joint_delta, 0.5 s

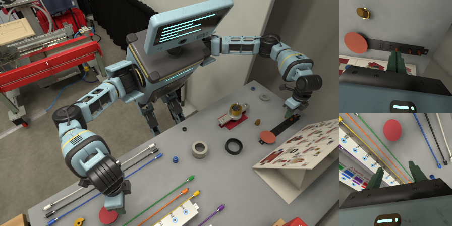R joints 148 62 -105 74 -81 103 -53, 537 -503 181, 0 0 -100, -90 44 0, 70. L joints 132 45 -100 73 98 -90 22, 611 356 84, 0 0 -100, 8 100 0, 2. Torso joints 359. Base. Camera 818 -472 884, -54 34 -77, 57 82 -4

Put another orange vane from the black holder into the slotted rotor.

R506499497499502502499500 L566519543710543435349498 T498 B500500500
